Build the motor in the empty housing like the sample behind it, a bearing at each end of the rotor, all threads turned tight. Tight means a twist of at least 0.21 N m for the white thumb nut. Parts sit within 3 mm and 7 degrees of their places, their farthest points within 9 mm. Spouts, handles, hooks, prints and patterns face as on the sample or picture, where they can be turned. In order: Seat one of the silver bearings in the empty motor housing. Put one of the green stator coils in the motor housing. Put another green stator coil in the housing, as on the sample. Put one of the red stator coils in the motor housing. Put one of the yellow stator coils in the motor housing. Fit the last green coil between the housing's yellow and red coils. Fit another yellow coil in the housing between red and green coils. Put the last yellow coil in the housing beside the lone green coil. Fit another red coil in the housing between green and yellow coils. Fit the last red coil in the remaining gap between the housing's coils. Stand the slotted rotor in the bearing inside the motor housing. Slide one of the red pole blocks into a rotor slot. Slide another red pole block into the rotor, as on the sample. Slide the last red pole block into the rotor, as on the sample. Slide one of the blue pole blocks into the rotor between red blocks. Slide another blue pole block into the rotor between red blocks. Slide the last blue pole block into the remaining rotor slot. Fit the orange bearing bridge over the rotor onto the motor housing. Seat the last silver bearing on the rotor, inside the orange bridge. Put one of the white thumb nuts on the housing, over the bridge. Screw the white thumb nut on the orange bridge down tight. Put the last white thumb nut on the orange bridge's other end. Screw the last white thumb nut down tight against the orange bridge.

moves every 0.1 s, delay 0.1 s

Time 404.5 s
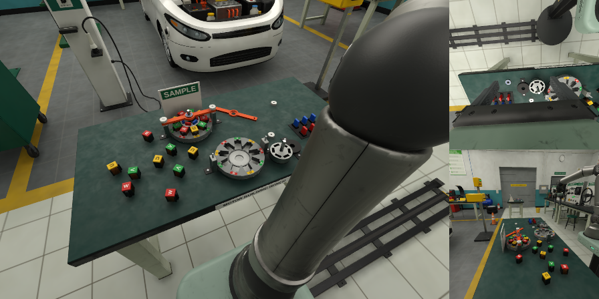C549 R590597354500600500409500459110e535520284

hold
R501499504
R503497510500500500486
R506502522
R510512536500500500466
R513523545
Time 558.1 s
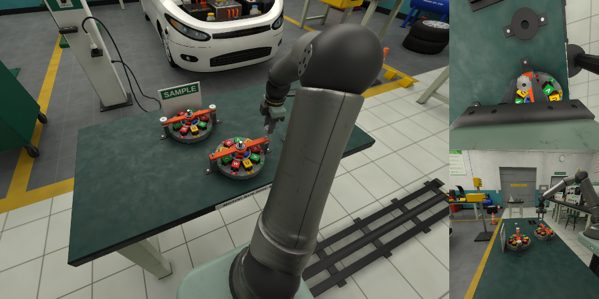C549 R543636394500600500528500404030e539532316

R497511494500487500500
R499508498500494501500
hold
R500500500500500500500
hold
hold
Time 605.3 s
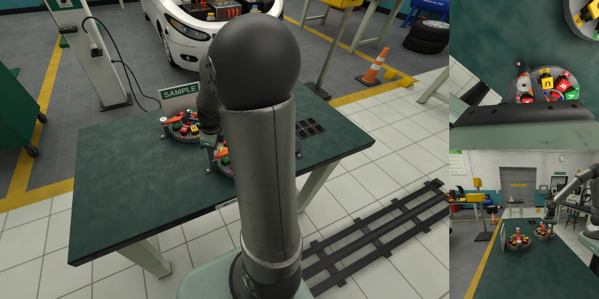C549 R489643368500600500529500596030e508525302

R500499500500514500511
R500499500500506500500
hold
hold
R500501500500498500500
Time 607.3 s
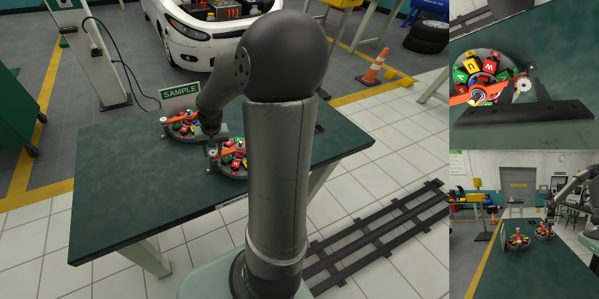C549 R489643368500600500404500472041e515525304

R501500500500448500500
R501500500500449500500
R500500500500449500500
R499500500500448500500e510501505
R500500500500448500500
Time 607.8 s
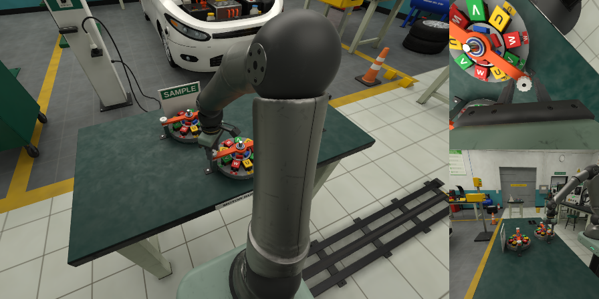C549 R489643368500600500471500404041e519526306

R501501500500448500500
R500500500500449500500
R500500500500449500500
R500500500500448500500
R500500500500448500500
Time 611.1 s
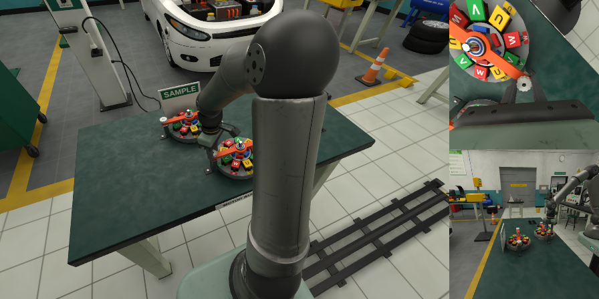C549 R489643368500600500453500412030e519526306

R500500500500551500500
R500500500500551500500
R500500500500550500500
R500500500500550500500e497500498
R500500499500551500500
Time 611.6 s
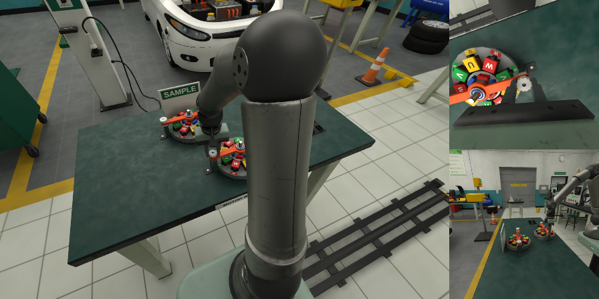C549 R489643368500600500401500488030e515525304

R500500499500551500500
R500499499500550500500
R500499500500550500500
R500499500499551500500
R500499500499551500500
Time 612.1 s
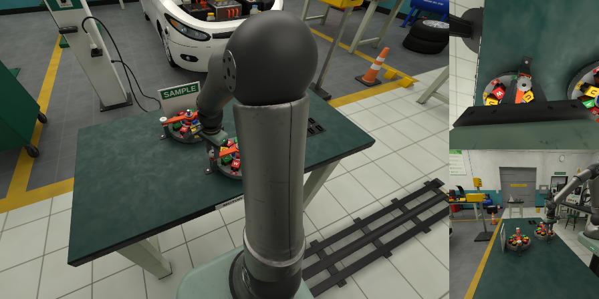C549 R489643368500600500434500575030e512525303

R500499500500550500500
R500499500500550500500
R500499500500546500500
R500499500500540500500
R500499500500527500500
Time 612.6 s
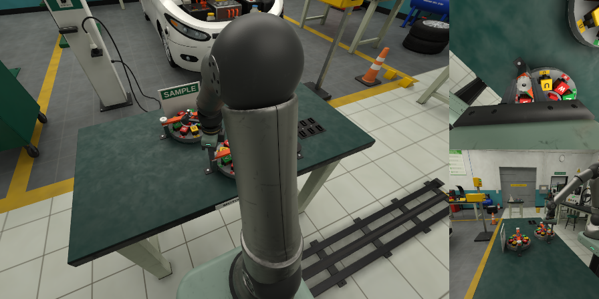C549 R489643368500600500522500598030e508525302

R500499500500514500511
hold
hold
R500501500500493500500
R500501500500483500500
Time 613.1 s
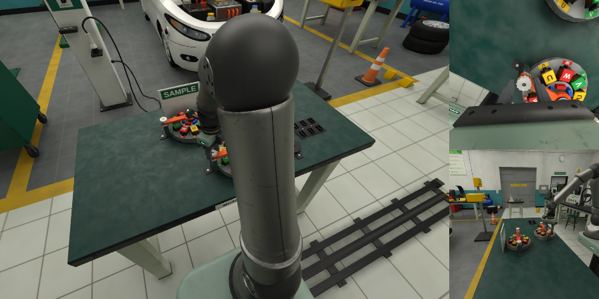C549 R489643368500600500547500588041e507525301

R500501500500468500500
R500500500500455500500
R500500499500450500500
R500500499500449500500
R500500500500448500500
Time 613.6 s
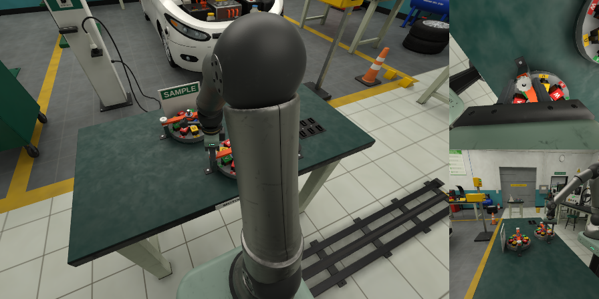C549 R489643368500600500484500599041e509525302

R500500501500448500500
R500500500500449500500
R501500500500449499500
R500500500500449500500
R500500500500449500500
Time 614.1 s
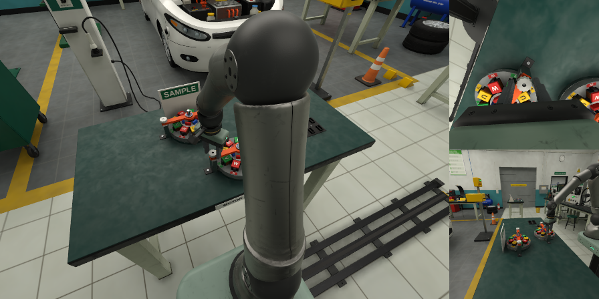C549 R489643368500600500409500541041e513525304

R500500500500448500500e510500504
R500500500500448500500
R500500500500449500500
R500500500500449500500
R500500500500449500500
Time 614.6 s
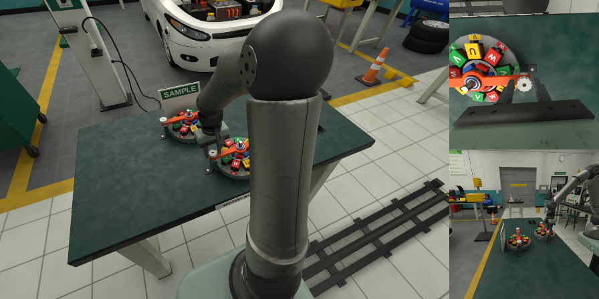C549 R489643368500600500416500446041e517525305

R500500500500448500500
R500500500500448500500
R500501500500449500500
R500501500500449500500
R500500500500448500500
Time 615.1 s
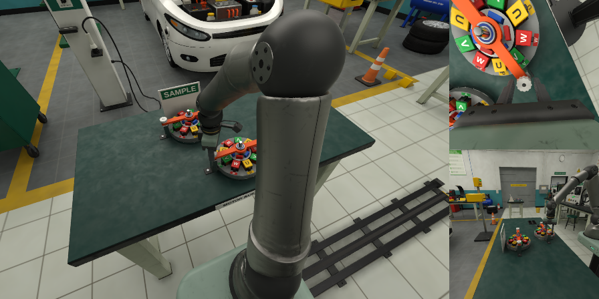C549 R489643368500600500498500400041e521526307

R500499500500449500500
R500500500500449500500
R500500500500448500500
R500500500500449500500e514503505
R500500500500453500500
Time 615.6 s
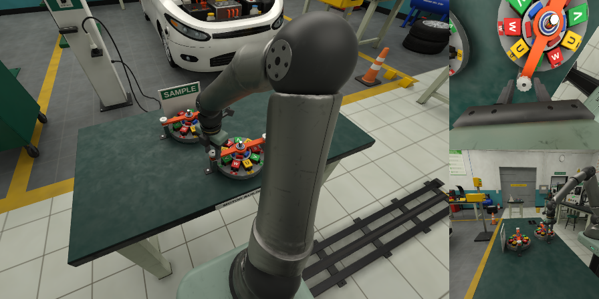C549 R489643368500600500583500444041e526527309

R500500500500460501500
R499500500500473501500
R500500500500486500500
R500500500500494500500
hold
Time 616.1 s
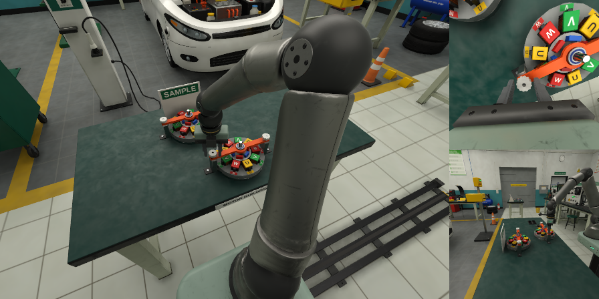C549 R489643368500600500600500503041e531528311

hold
R500500500500501500460
hold
hold
hold
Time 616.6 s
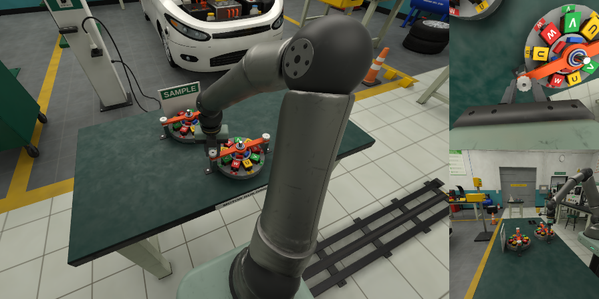C549 R489643368500600500600500504030e531528311

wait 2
R500500500500515500500
R500500500500532500500
R500500500500544500500
R500500500500551500500
R500500500500553499500
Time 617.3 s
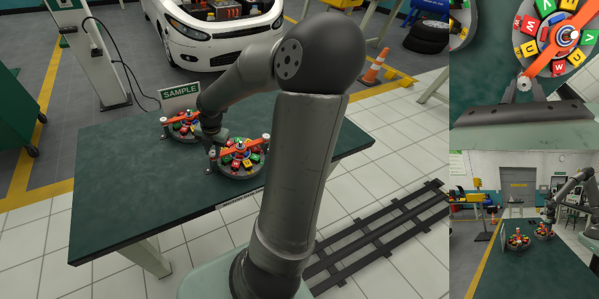C549 R489643368500600500589500454030e528527310

R500500500500554500500
R500500500500554500500
R500500500500554500500
R500500500500555500500
R500500500499555500500
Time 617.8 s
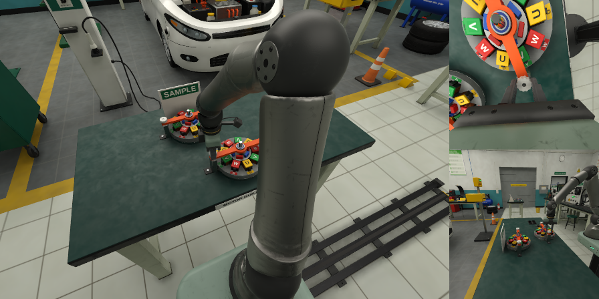C549 R489643368500600500506500400030e522526307

R500500500500554500500
R500500500500554500500
R500500500499554500500
R500500500500554500500
R500500499500554500500
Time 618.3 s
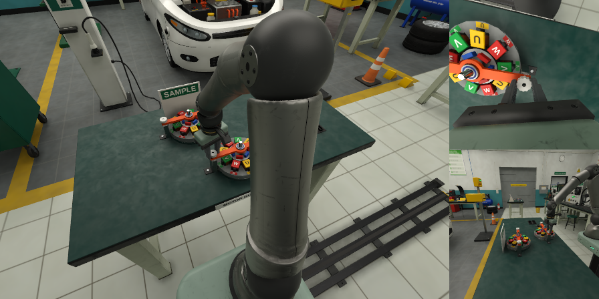C549 R489643368500600500417500444030e517526305

R500500499499555500500
R500500499500554500500
R500500499500554500500
R500499499500555500500
R500499499500555500500
